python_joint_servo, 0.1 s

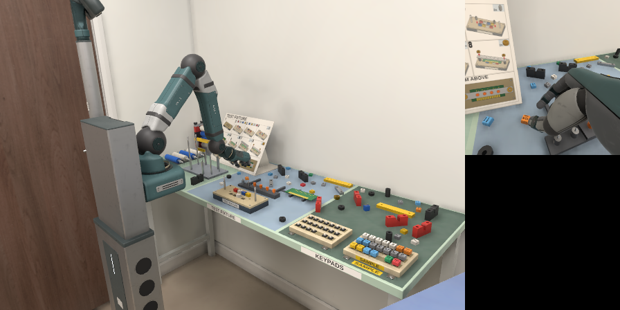R joints -2 36 136 -44 54, 556 52 954, 40 50 -77, 78 -62 1, 8, tips 15 30 124, 16 63 126, 7 44 74. Torso joints 711. Base. Camera -542 -1165 1518, 62 73 -30, 75 -66 -6
arm.servo_j([-0.032, 0.621, 2.371, -0.764, 0.941])
arm.gripper.move(0.008)
arm.move_thumb(0.015, 0.030, 0.124)
arm.move_index(0.016, 0.063, 0.126)
arm.move_middle(0.007, 0.044, 0.074)
torso.move(0.711)
base.move(0.000, 0.000, 0.000)

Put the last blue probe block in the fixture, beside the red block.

arm.servo_j([-0.033, 0.614, 2.376, -0.761, 0.942])
arm.move_thumb(0.015, 0.031, 0.124)
arm.move_index(0.015, 0.063, 0.126)
base.move(0.031, 0.000, 0.000)
